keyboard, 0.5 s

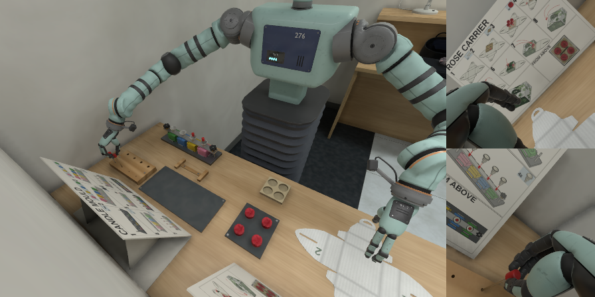R -468 567 600, 0 100 0, -78 0 -63, 6, tips 13 30 104, 20 51 105, 6 48 104. L 338 486 210, 0 100 0, 56 0 83, 81, tips 13 10 103, 18 -89 104, 3 -89 105. Base. Camera 1467, -2 67 74, 100 3 0

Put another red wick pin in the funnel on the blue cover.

R> d63 r42 w41 k1 q6 j1 x6 thumb -1 3 -1 index 0 -1 0 middle -1 -1 0
